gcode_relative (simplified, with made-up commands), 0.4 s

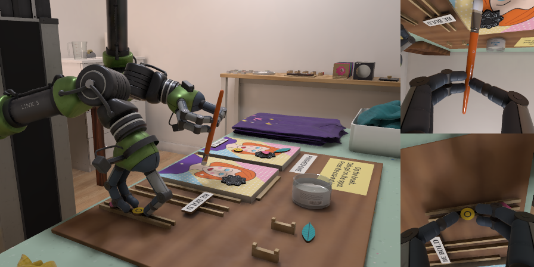R 418 -131 797, 0 0 -100, -100 7 0, 27, tips 0 -23 129, 12 22 131, -12 22 131. L 474 54 929, 86 -38 -35, 41 91 0, 4, tips 0 11 129, 12 -10 130, -12 -9 130. Base. Camera 807 -587 1101, -48 84 -25, 87 50 0

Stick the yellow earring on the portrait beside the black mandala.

T1 G91 G1 X-0.1 Y0.0 Z-0.5 A0.0 B0.0 C0.0 S12.0
T1 M100 (thumb) 0.0 5.2 -0.1
T1 M100 (index) 0.0 -5.3 0.0
T1 M100 (middle) 0.0 -5.3 0.0
T2 G91 G1 X55.4 Y0.6 Z1.1 A-0.4 B-0.2 C0.4 S0.0
